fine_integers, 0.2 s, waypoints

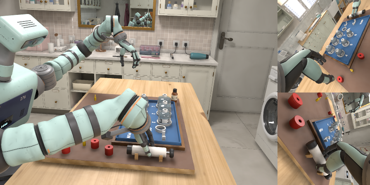R 689 -126 45, 37 3 -93, -10 100 0, 23, tips 13 21 104, 18 57 105, 4 57 105. L 521 330 187, 0 0 -100, -97 25 0, 45, tips 13 -10 105, 18 -68 105, 3 -68 105. Base. Camera 751 -708 425, -16 93 -33, 98 18 4
68946,-12635,4529,-1341,27612,209,2333,1300,2150,10439,1783,5740,10508,351,5745,10544,52085,32970,18720,19249,-24758,-13,4490,1302,-1048,10466,1793,-6751,10533,314,-6845,10500,0,0,0

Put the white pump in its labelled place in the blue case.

68946,-12635,7529,-1341,27611,206,833,1402,3937,9872,1770,4599,10213,356,4972,10250,52052,32964,18741,19251,-24761,-10,4500,1295,-1001,10467,1790,-6770,10534,318,-6832,10589,-15,-13,-4
